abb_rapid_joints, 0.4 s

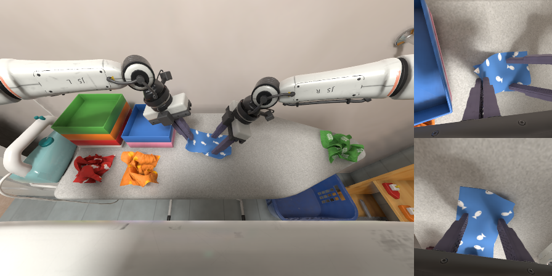R joints 99 34 -117 106 -76 43 -28, 430 -31 898, 0 44 -90, -100 -1 -1, 62. L joints 93 38 -100 106 -81 63 -116, 439 66 932, 0 -34 -94, 0 -94 34, 3. Torso joints 387. Base. Head 0 55. Camera 142 0 1345, 57 0 -82, 0 -100 0
T_ROB_R: MoveAbsJ [99.3,33.8,-116.6,105.9,-75.7,43.3,-27.9], vmax, fine, tool0;
T_ROB_R: g_MoveTo 61.8;
T_ROB_L: MoveAbsJ [93.2,38.4,-100.5,105.7,-81.3,63.1,-115.8], vmax, fine, tool0;
T_ROB_L: g_MoveTo 2.7;
Set_torso [386.6];
Set_base [0.0,0.0,0.0];
Set_head [0.0,54.9];

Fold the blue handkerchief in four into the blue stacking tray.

T_ROB_R: MoveAbsJ [100.3,39.8,-113.7,108.1,-71.3,45.7,-32.8], vmax, fine, tool0;
T_ROB_R: g_MoveTo 57.2;
T_ROB_L: MoveAbsJ [93.1,38.5,-100.5,105.7,-81.3,63.0,-115.9], vmax, fine, tool0;
T_ROB_L: g_MoveTo 0.2;
Set_base [0.2,0.0,0.0];
